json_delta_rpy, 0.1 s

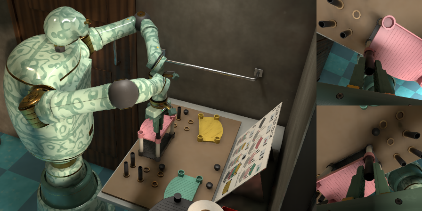R 445 -19 192, 0 -1 -100, -52 -85 1, 17. L 418 166 191, 2 0 -100, -2 -100 0, 17. Base. Camera 552 -1130 1114, -8 81 -59, 99 11 2

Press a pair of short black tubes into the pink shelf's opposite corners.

{"right": {"position": {"x": 0.3, "y": -0.3, "z": 3.9}, "grip": 0.00}, "left": {"position": {"x": -0.2, "y": -0.1, "z": 4.0}, "grip": 0.00}}
